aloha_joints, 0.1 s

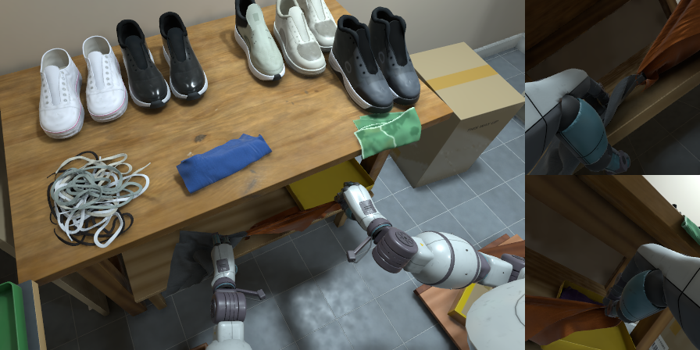R joints 65 35 -46 136 -26 -85 61, 721 -117 564, 58 -9 -81, 80 -14 59, 0, tips 19 49 154, 30 60 154, 5 62 155. L joints 44 33 -15 110 12 -35 22, 788 252 357, 45 -9 -89, -87 16 -46, 80, tips 22 -8 153, 30 -109 155, 6 -108 154. Torso joints 90. Base. Camera 342 345 1495, 50 -25 -83, -43 -90 1
[0.774, 0.580, -0.260, 1.914, 0.209, -0.606, 0.385, 0.67, 0.022, -0.008, 0.153, 0.030, -0.109, 0.155, 0.006, -0.108, 0.154, 1.132, 0.607, -0.800, 2.366, -0.447, -1.488, 1.070, 0.00, 0.019, 0.049, 0.154, 0.030, 0.060, 0.154, 0.005, 0.062, 0.155, 0.090, 0.000, 0.000, 0.000]

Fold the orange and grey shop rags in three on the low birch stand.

[0.776, 0.577, -0.259, 1.911, 0.208, -0.617, 0.388, 0.66, 0.022, -0.008, 0.154, 0.029, -0.106, 0.155, 0.005, -0.108, 0.155, 1.137, 0.629, -0.794, 2.374, -0.432, -1.489, 1.075, 0.00, 0.023, 0.067, 0.147, 0.029, 0.050, 0.150, 0.006, 0.058, 0.152, 0.089, 0.000, 0.000, 0.000]
